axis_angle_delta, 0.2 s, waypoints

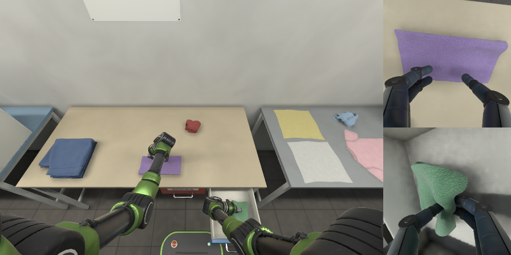R 301 -263 675, 1 -45 -89, 0 89 -45, 6, tips 0 -12 143, 12 11 144, -12 10 144. L 566 201 864, 6 0 -100, 0 100 0, 55, tips 0 37 146, 12 -36 146, -12 -36 146. Base. Head 0 52. Camera 109 0 1762, 62 0 -78, 0 -100 0

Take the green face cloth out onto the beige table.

right position: -0.1 0.1 -0.1; rotation: -0.73 0.66 -0.17 0.2; gripper: 0.0; thumb: 0.0 2.3 -1.3; index: 0.0 -1.8 -0.8; middle: 0.0 -1.6 -0.7
left position: 0.0 0.0 0.1; gripper: 5.5; thumb: 0.0 0.0 0.0; index: 0.0 0.0 0.0
base: -0.1 0.0 0.0
head: 0.2 0.0
